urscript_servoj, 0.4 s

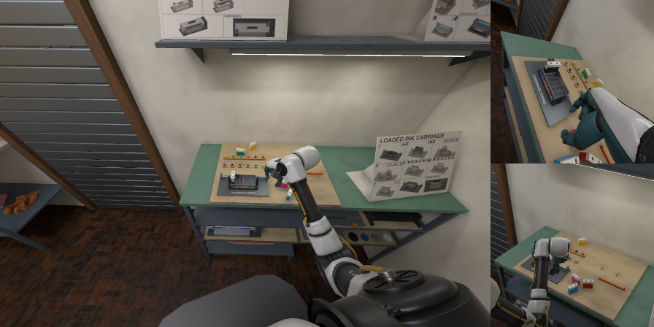R joints 14 22 116 29 -91 -4, 478 -283 123, -1 0 -100, 96 28 -1, 24, tips 15 19 124, 16 74 125, 6 43 74, -10 40 66, -21 39 59. Torso joints 398. Base. Camera 76 -28 665, 69 -22 -69, -31 -95 0
servoj([0.2495, 0.3792, 2.0291, 0.5140, -1.5891, -0.0616])
rq_move(190)
set_thumb([0.015, 0.019, 0.124])
set_index([0.016, 0.074, 0.125])
set_middle([0.006, 0.043, 0.074])
set_ring([-0.010, 0.040, 0.066])
set_little([-0.021, 0.039, 0.059])
set_torso([0.398])
set_base([0.000, 0.000, 0.0000])

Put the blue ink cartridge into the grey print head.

servoj([0.1595, 0.8250, 1.8662, 1.1971, -1.3554, -0.5163])
rq_move(213)
set_thumb([0.015, 0.028, 0.123])
set_index([0.016, 0.065, 0.124])
set_ring([-0.010, 0.041, 0.065])
set_base([0.000, 0.000, 0.0002])
